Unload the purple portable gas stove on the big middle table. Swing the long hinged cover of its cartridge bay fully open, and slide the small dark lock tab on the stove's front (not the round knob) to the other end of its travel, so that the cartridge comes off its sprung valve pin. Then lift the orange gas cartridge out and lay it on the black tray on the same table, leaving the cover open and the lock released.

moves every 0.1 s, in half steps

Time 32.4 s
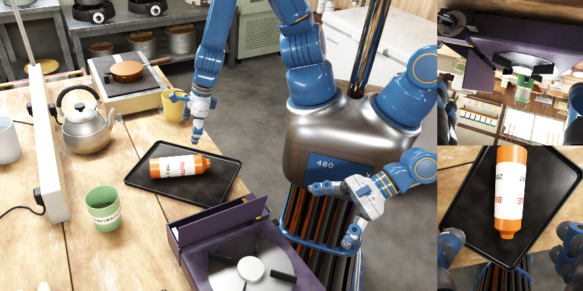C538 R479658476477597496484500599090t500442616i515556618m484555617e518533488 L565662394419557486536528411115t500572615i515429617m485429617e685617401

hold
hold
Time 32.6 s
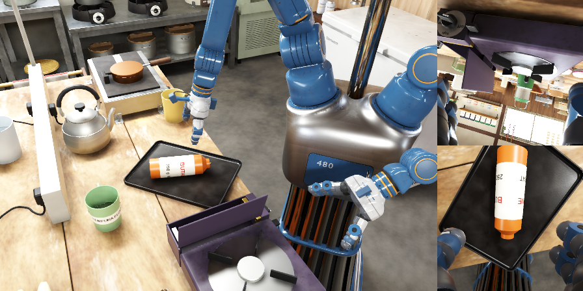C538 R479658476477597497484500599090t500442616i515556618m484555617e518533488 L565662394419557486536528411115t500572615i515429617m485429617e685617401

hold
hold
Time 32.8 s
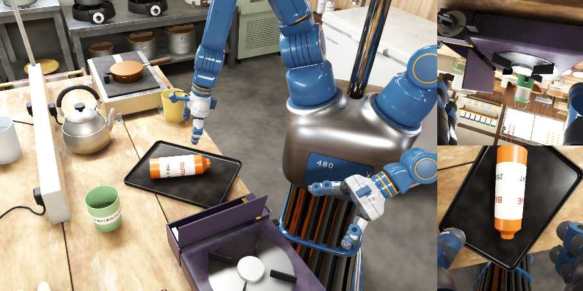C538 R479658476477597496484500599090t500442616i515556618m484555617e518533488 L565662394419557486536528411115t500572615i515429617m485429617e685617401

hold
hold
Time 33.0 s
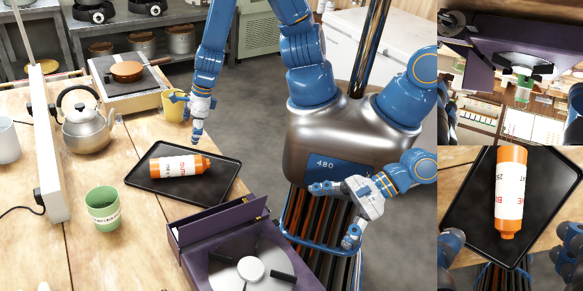C538 R479658476477597497484500599090t500442616i515556618m484555617e518533488 L565662394419557486536528411115t500572615i515429617m485429617e685617401

hold
hold
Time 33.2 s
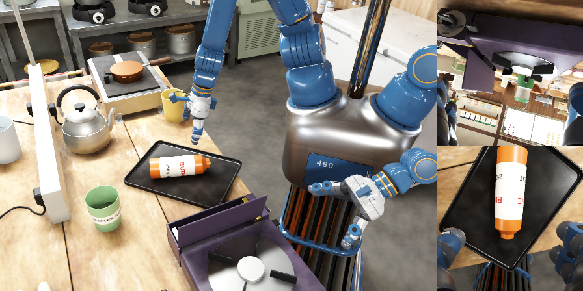C538 R479658476477597496484500599090t500442616i515556618m484555617e518533488 L565662394419557486536528411115t500572615i515429617m485429617e685617401

done
